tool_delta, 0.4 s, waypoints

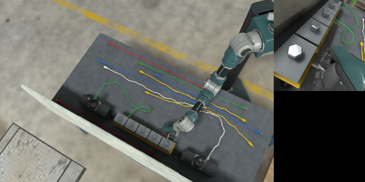R 52 1709 389, 2 96 -29, -87 16 46, 14, tips 16 26 107, 17 68 108, 7 43 70, -10 41 61, -22 39 56. Base. Camera 1760, -8 92 38, 100 9 0

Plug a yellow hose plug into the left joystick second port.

R475455464500500495498t501501500i500498500m499500504r500500503l500500503 B500500500
